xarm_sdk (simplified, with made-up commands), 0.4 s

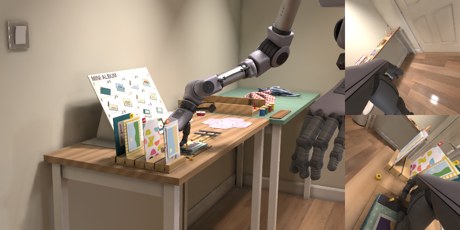R 362 -451 22, 3 -13 -99, 92 39 -3, 14, tips 15 26 109, 23 67 110, 5 43 74, -11 40 66, -27 37 59. L 593 425 239, 0 0 -100, -100 0 0, 96, tips 15 12 123, 26 -105 124, 5 -106 125, -16 -106 122, -40 -102 103. Base. Camera 1124 891 439, -47 -86 -19, -88 48 1
right.set_servo_cartesian([362.5, -450.8, 22.5, -178.4, 7.4, 113.2])
right.set_gripper_position(124)
right.move_thumb(15.3, 25.9, 108.9)
right.move_index(22.7, 66.9, 109.7)
right.move_middle(5.0, 43.1, 73.8)
right.move_ring(-11.3, 40.0, 65.7)
right.move_little(-27.0, 37.5, 59.1)
left.set_servo_cartesian([592.7, 425.0, 239.2, 180.0, 0.0, -90.0])
left.set_gripper_position(850)
left.move_thumb(15.0, 12.0, 123.1)
left.move_index(25.9, -105.4, 124.4)
left.move_middle(5.0, -106.2, 125.3)
left.move_ring(-16.1, -106.3, 121.7)
left.move_little(-39.7, -102.0, 103.2)
base.move(0.0, 0.0, 0.0)

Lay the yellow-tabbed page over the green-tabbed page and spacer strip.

right.set_servo_cartesian([355.7, -455.8, 58.4, -178.4, 7.4, 113.2])
right.set_gripper_position(127)
right.move_thumb(15.2, 26.1, 108.9)
right.move_index(22.9, 66.9, 109.7)
right.move_middle(5.0, 43.4, 73.5)
right.move_ring(-11.3, 40.1, 66.2)
right.move_little(-27.1, 37.3, 59.1)
left.set_servo_cartesian([592.7, 424.9, 239.1, 180.0, 0.0, -90.0])
base.move(0.0, -0.3, 0.0)
